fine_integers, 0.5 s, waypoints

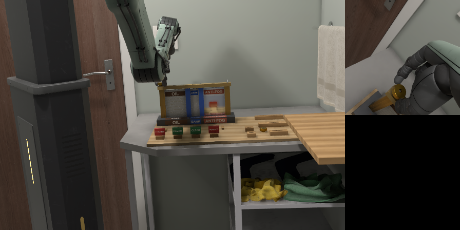R 513 520 197, 2 1 -100, 32 95 1, 14, tips 10 32 149, 31 76 151, 8 53 85, -13 50 75. Base. Camera -390 -937 444, 53 82 -23, 83 -56 -7
51272,51967,19682,5051,30867,156,1352,994,3197,14863,3112,7608,15107,791,5312,8509,-1343,4997,7454,0,0,0

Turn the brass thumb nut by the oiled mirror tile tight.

51273,51964,19755,5052,30865,157,0,1477,5070,14652,3050,5620,14657,790,5304,8466,-1342,4995,7465,54,0,-12
